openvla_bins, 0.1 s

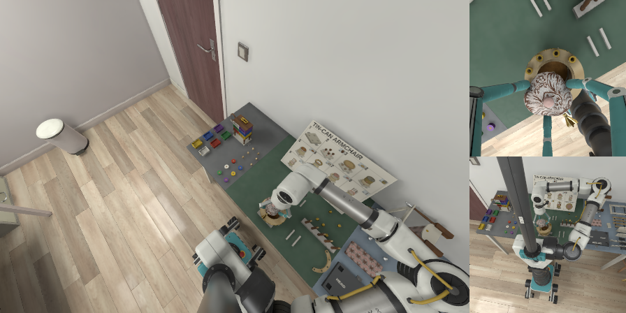R 179 229 786, 0 44 90, -35 84 -41, 70, tips 0 -41 199, 36 21 200, -36 20 200. Base. Camera 1773, 0 -45 -89

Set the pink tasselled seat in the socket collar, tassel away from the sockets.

129 131 132 128 130 134 80 128 128 128 128 128 128 128 128 128 128 128 128
